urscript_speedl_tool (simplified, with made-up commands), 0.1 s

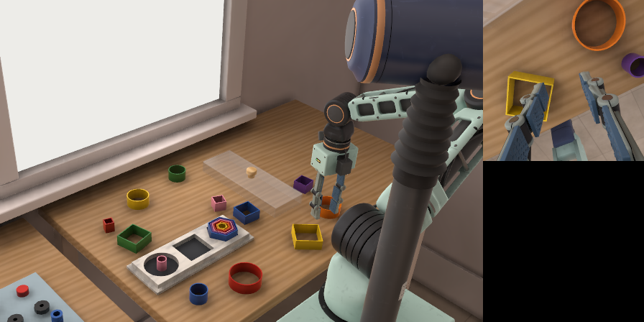R 273 895 1254, 0 100 0, 87 0 49, 46. Base. Camera 970, 3 52 85, 100 -7 0

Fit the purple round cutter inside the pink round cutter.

speedl(in_tool([-0.018, 0.226, -0.001, 0.00, 0.00, 0.00]), a=5)
rq_move(169)
set_base([0.000, 0.000, 0.00])
